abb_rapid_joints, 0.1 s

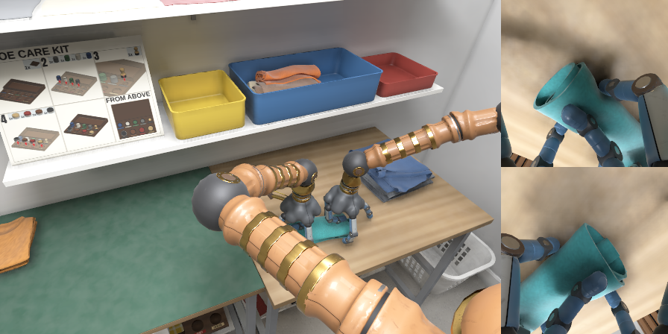R joints 22 92 -120 90 94 -57 -112, 691 -47 20, -1 5 -100, -100 2 1, 104, tips 0 -62 179, 139 0 161, 0 62 179, 22 0 137. L joints 28 89 -116 89 91 -61 -121, 712 95 21, 0 -5 -100, 100 -3 0, 67, tips 0 43 179, 140 0 161, 0 -44 179, 23 0 138. Torso joints 338. Base. Camera 85 512 920, 72 -27 -64, -35 -94 1
T_ROB_R: MoveAbsJ [22.0,92.0,-120.0,90.1,93.6,-57.3,-112.4], vmax, fine, tool0;
T_ROB_R: g_MoveTo 104.4;
T_ROB_R: Set_thumb [0.0,-62.0,178.9];
T_ROB_R: Set_index [138.6,-0.2,161.3];
T_ROB_R: Set_middle [-0.2,62.0,178.9];
T_ROB_R: Set_ring [22.4,-0.2,137.4];
T_ROB_L: MoveAbsJ [27.5,89.2,-116.4,88.8,91.2,-60.9,-120.7], vmax, fine, tool0;
T_ROB_L: g_MoveTo 67.0;
T_ROB_L: Set_thumb [0.0,43.0,179.2];
T_ROB_L: Set_index [139.7,0.0,161.0];
T_ROB_L: Set_middle [0.3,-43.6,179.0];
T_ROB_L: Set_ring [22.8,0.1,137.5];
Set_torso [338.4];
Set_base [0.0,0.0,0.0];

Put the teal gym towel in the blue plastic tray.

T_ROB_R: g_MoveTo 99.9;
T_ROB_R: Set_thumb [0.0,-53.6,178.9];
T_ROB_R: Set_index [139.7,-0.2,160.3];
T_ROB_R: Set_middle [-0.2,57.5,179.4];
T_ROB_R: Set_ring [22.4,-0.2,137.6];
T_ROB_L: g_MoveTo 65.5;
T_ROB_L: Set_thumb [0.0,42.4,179.1];
T_ROB_L: Set_index [139.8,0.0,161.2];
T_ROB_L: Set_middle [0.3,-42.5,178.7];
T_ROB_L: Set_ring [22.6,0.1,137.8];
Set_base [0.0,0.1,0.0];
